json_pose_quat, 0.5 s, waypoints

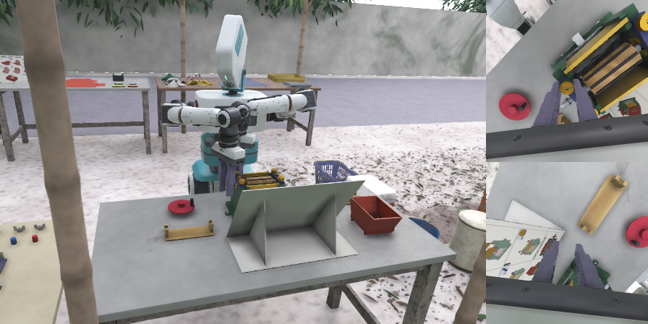R 599 -140 197, 0 0 -100, -91 -42 0, 32. L 395 -49 169, 0 0 -100, 52 86 1, 25. Base. Camera 1664 -391 748, -89 26 -37, 26 97 5
{"right": {"position": [0.599, -0.140, 0.197], "rotation": [0.001, 0.842, -0.539, 0.002], "gripper": 0.032}, "left": {"position": [0.395, -0.049, 0.169], "rotation": [0.001, 0.268, 0.963, 0.003], "gripper": 0.025}, "base": [0.000, 0.000, 0.000]}

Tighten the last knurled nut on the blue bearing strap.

{"right": {"gripper": 0.031}, "left": {"position": [0.394, -0.048, 0.169], "rotation": [-0.001, 0.755, 0.656, -0.001], "gripper": 0.000}}
